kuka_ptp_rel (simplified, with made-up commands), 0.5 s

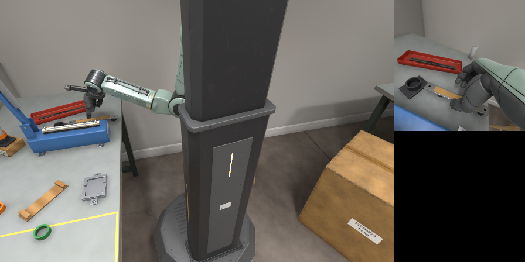R joints -60 4 103 -27 -76 73, 416 431 871, 4 34 -94, 99 -12 0, 44, tips 19 22 149, 31 86 150, 8 85 150, -13 48 80. Torso joints 704. Base. Camera -605 271 1508, 72 -27 -65, -35 -94 0

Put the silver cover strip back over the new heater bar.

PTP_REL {A1 -0.02, A2 -0.01, A3 -0.06, A4 -0.02, A5 0.05, A6 0.04}
GRIP(39.3)
SET_thumb({thumb_x 0.2, thumb_y 3.9, thumb_z -0.4})
SET_index({index_x 0.0, index_y 1.1, index_z -0.3})
SET_middle({middle_x 0.0, middle_y 1.6, middle_z 0.4})
SET_ring({ring_x 0.2, ring_y 0.0, ring_z -0.5})
